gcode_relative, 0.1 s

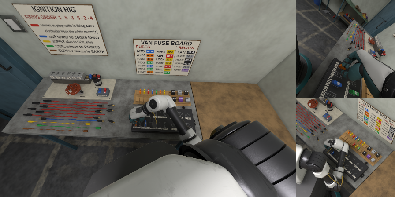R 340 -94 68, 1 2 -100, 46 89 3, 11, tips 15 33 124, 23 58 124, 7 59 124, -10 40 66, -21 39 59. Base. Head -25 55. Camera 52 -33 720, 52 -24 -82, -42 -91 0

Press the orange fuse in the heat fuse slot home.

G91 G1 X0.0 Y0.0 Z0.0 A0.0 B0.0 C0.0 S18.2
M100 (index) 0.0 0.9 0.1
M100 (middle) -0.3 1.0 0.5
